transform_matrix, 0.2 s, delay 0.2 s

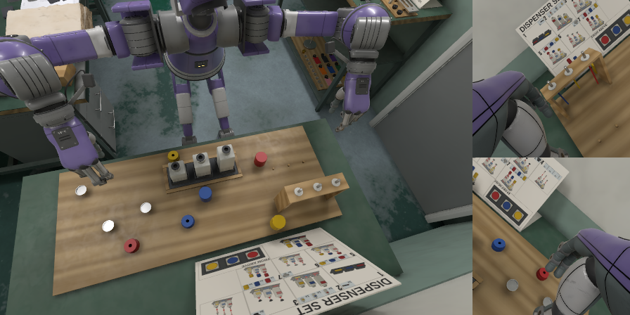R 487 -318 240, 0 0 -100, 98 18 0, 50, tips 15 14 125, 24 79 125, 7 79 125, -10 40 66. L 485 320 239, 0 -1 -100, -98 17 0, 32, tips 15 -14 125, 15 -79 125, 7 -44 74, -10 -40 66. Base. Camera 769 -96 766, -39 17 -90, 26 96 7
right matrix: -0.178 0.984 -0.003 0.487 0.984 0.178 0.003 -0.318 0.004 -0.003 -1.000 0.240; gripper: 0.050; thumb: 0.015 0.014 0.125; index: 0.024 0.079 0.125; middle: 0.007 0.079 0.125; ring: -0.010 0.040 0.066
left matrix: -0.174 -0.985 -0.001 0.485 -0.985 0.174 -0.006 0.320 0.006 0.000 -1.000 0.239; gripper: 0.032; thumb: 0.015 -0.014 0.125; index: 0.015 -0.079 0.125; middle: 0.007 -0.044 0.074; ring: -0.010 -0.040 0.066
base: 0.000 0.000 0.000

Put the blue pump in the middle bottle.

right matrix: -0.178 0.984 -0.003 0.487 0.984 0.178 0.006 -0.320 0.006 -0.002 -1.000 0.240; middle: 0.007 0.078 0.125
left matrix: -0.174 -0.985 -0.001 0.485 -0.985 0.174 -0.004 0.318 0.004 0.001 -1.000 0.240; ring: -0.010 -0.040 0.065
base: 0.001 -0.052 0.000
